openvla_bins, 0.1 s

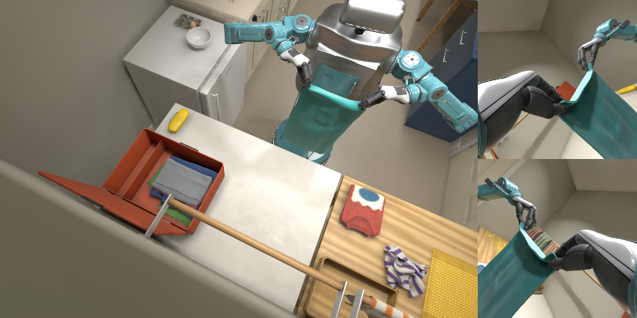R 251 -284 1005, 32 85 43, 37 31 -88, 0, tips 20 45 125, 21 59 126, 5 49 125. L 452 -194 968, -68 40 62, 72 18 68, 0, tips 16 -40 125, 22 -50 126, 3 -48 124. Base. Camera 1278, 2 -41 -91

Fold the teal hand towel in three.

128 128 133 128 128 127 0 128 128 128 128 128 128 128 128 128 128 128 133 127 129 128 0 128 128 128 128 128 128 128 128 128 128 128 128
